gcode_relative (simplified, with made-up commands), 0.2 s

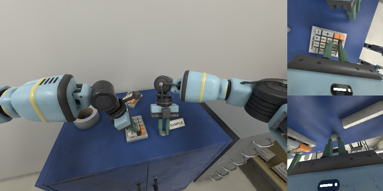R 453 -125 23, -51 4 -86, -7 -100 0, 17. L 473 2 49, 7 -40 -91, -99 -15 0, 20. Base. Camera 195 -9 435, 78 -8 -62, -11 -99 0

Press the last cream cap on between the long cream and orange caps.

T1 G91 G1 X0.0 Y0.0 Z0.0 A0.0 B0.0 C0.0 S15.0
T2 G91 G1 X0.1 Y0.0 Z2.9
